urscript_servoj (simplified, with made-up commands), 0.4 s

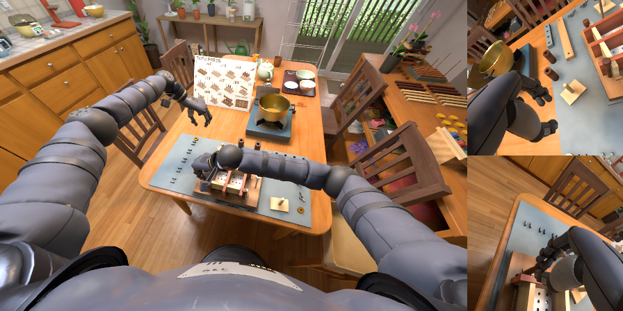R joints 55 11 -81 102 42 -61 24, 410 146 154, 1 4 -100, 43 90 4, 9, tips 15 34 124, 23 58 126, 6 57 125, -10 43 56, -22 42 51. L joints 79 27 -85 41 120 -73 -80, 664 205 201, 0 0 -100, -9 100 0, 30, tips 15 -24 124, 24 -69 126, 7 -69 125, -10 -40 66, -22 -39 59. Torso joints 748. Base. Camera 124 6 701, 59 5 -81, 8 -100 0
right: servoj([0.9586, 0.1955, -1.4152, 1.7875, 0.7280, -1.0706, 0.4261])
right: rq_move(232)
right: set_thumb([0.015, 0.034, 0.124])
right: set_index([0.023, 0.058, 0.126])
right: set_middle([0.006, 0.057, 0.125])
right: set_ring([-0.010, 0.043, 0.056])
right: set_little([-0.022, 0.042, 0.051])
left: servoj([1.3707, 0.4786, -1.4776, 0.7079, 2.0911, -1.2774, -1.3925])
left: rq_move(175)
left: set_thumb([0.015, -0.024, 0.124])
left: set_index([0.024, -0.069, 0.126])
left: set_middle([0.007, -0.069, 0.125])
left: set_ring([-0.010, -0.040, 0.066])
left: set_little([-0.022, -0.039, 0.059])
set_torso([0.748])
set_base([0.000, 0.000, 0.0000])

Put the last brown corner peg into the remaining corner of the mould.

right: servoj([0.9562, 0.1975, -1.4359, 1.7735, 0.7177, -1.0440, 0.4317])
right: rq_move(255)
right: set_thumb([0.018, 0.052, 0.118])
right: set_index([0.021, 0.044, 0.121])
right: set_middle([0.006, 0.050, 0.122])
right: set_ring([-0.010, 0.042, 0.056])
right: set_little([-0.021, 0.042, 0.051])
left: servoj([1.3697, 0.4781, -1.4777, 0.7074, 2.0910, -1.2766, -1.3931])
left: set_index([0.024, -0.070, 0.126])
left: set_little([-0.021, -0.039, 0.059])
